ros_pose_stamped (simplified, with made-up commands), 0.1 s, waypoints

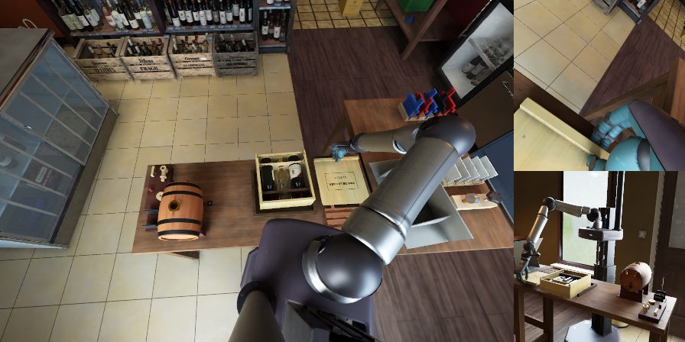R 594 -84 27, -25 -9 -97, 92 30 -26, 9, tips 16 37 123, 23 61 125, 6 61 124, -10 40 60, -21 40 54. Base. Camera 3 168 940, 42 11 -90, 25 -97 0
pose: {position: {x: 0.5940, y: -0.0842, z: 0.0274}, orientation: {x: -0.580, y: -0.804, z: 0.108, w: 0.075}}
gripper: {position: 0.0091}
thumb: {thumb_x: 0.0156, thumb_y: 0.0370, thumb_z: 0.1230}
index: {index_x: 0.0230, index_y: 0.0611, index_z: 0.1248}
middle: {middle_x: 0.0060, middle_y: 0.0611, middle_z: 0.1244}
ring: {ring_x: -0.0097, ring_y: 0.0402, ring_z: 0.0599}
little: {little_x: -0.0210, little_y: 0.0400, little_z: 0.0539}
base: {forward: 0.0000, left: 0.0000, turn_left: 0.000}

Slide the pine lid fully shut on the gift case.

pose: {position: {x: 0.5943, y: -0.0846, z: 0.0347}, orientation: {x: -0.581, y: -0.804, z: 0.104, w: 0.074}}
gripper: {position: 0.0000}
thumb: {thumb_x: 0.0176, thumb_y: 0.0553, thumb_z: 0.1155}
index: {index_x: 0.0216, index_y: 0.0515, index_z: 0.1217}
middle: {middle_x: 0.0056, middle_y: 0.0519, middle_z: 0.1206}
ring: {ring_x: -0.0096, ring_y: 0.0418, ring_z: 0.0559}
little: {little_x: -0.0212, little_y: 0.0410, little_z: 0.0516}
base: {forward: 0.0004, left: -0.0001, turn_left: 0.000}
